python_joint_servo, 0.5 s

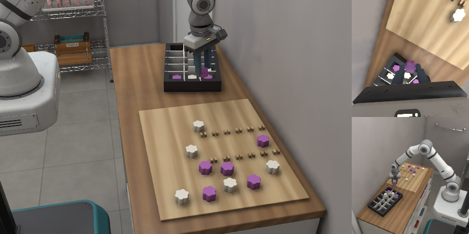R joints -2 38 100 4 37 57, 626 28 113, 7 5 -100, -85 -53 -9, 31. Torso joints 544. Base. Camera 325 -1080 723, 15 80 -57, 98 -19 -1
arm.servo_j([-0.031, 0.661, 1.753, 0.073, 0.654, 0.990])
arm.gripper.move(0.031)
torso.move(0.544)
base.move(0.000, 0.000, 0.000)

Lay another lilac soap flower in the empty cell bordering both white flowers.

arm.servo_j([-0.227, 0.683, 1.732, 0.069, 0.615, 1.162])
arm.gripper.move(0.027)
